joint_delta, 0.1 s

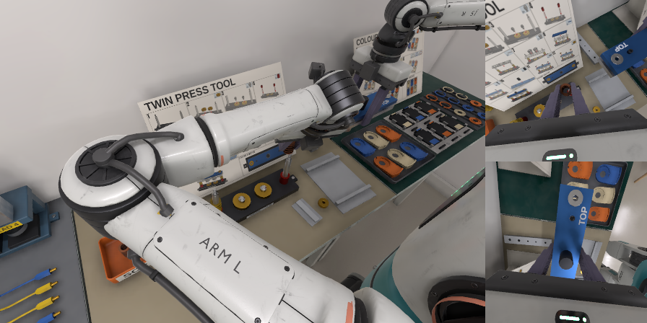R joints 113 50 -108 108 -76 85 -33, 437 -234 185, 0 0 -100, -100 3 0, 58. L joints 93 28 -89 122 -114 80 73, 446 8 181, 44 -22 -87, -41 -91 2, 24. Torso joints 363. Base. Camera 157 343 605, 54 -37 -76, -54 -84 2

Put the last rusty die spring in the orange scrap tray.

R506500504501505506502490 L518551515501561542559476 T501 B500500500
